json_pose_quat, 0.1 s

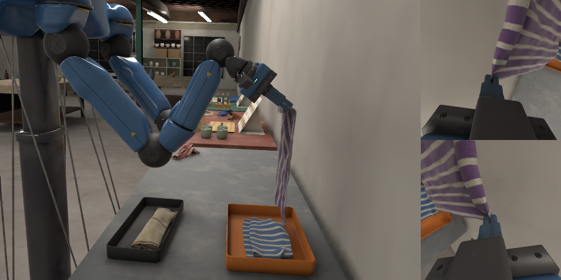R 670 -216 1226, 82 0 -57, 57 -1 82, 2. L 671 -10 1227, 82 -1 -57, -57 1 -82, 3. Base. Camera 509 -1187 1342, -4 97 -22, 100 5 4
{"right": {"position": [0.670, -0.216, 1.226], "rotation": [0.327, 0.630, 0.625, 0.326], "gripper": 0.002}, "left": {"position": [0.671, -0.010, 1.227], "rotation": [0.325, -0.624, 0.630, -0.328], "gripper": 0.003}, "base": [0.000, 0.000, 0.000]}

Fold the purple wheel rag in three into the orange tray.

{"right": {"position": [0.670, -0.214, 1.227], "rotation": [0.328, 0.630, 0.624, 0.326], "gripper": 0.000}, "left": {"position": [0.671, -0.008, 1.227], "rotation": [0.325, -0.624, 0.630, -0.329], "gripper": 0.006}, "base": [0.001, -0.024, -0.002]}
